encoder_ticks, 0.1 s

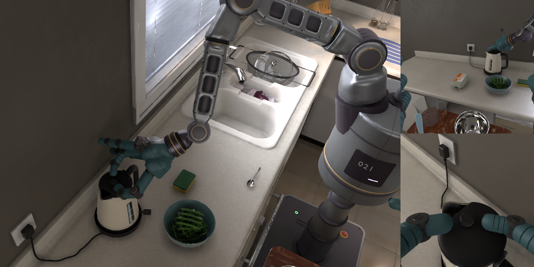R joints 63 51 26 103 10 -47 49, 711 -791 238, 63 -58 -51, -68 -74 0, 43, tips 0 -37 208, 37 163 207, 0 35 211, -37 163 207. L joints 29 38 0 123 76 71 -80, 609 94 478, 36 -93 -7, -93 -36 -5, 202, tips 0 120 232, 37 -117 234, 0 -117 234, -37 -117 234. Torso joints 408. Camera 1374 -237 1342, -66 -26 -70, -45 89 10
2769,2627,2342,3223,2165,1511,2609,43,0,-37,208,37,163,207,0,35,211,-37,163,207,2382,2478,2045,3443,2915,2856,1137,202,0,120,232,37,-117,234,0,-117,234,-37,-117,234,408

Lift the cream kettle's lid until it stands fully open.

2771,2646,2342,3209,2149,1504,2615,44,0,-37,208,37,165,207,0,35,210,-37,165,207,2383,2479,2045,3443,2914,2858,1137,202,0,120,232,37,-117,234,0,-117,234,-37,-117,234,408
